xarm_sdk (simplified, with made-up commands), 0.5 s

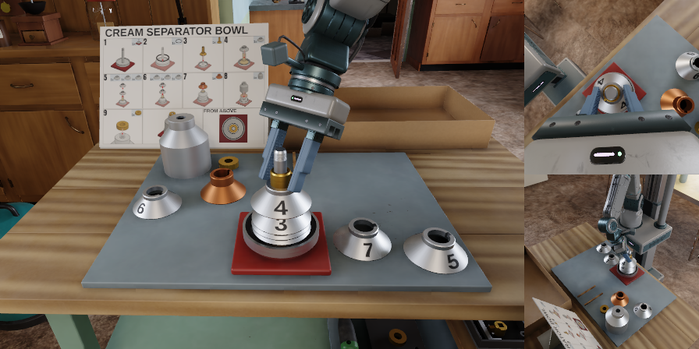R 379 310 132, -39 32 -86, 64 77 0, 43. Base. Camera -69 308 393, 87 5 -50, 5 -100 -3
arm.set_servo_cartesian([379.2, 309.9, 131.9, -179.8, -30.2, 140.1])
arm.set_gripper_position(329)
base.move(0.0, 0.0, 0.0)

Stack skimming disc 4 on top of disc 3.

arm.set_servo_cartesian([379.4, 310.3, 113.5, -179.9, -30.0, 140.1])
arm.set_gripper_position(483)
base.move(-0.2, 0.0, 0.0)
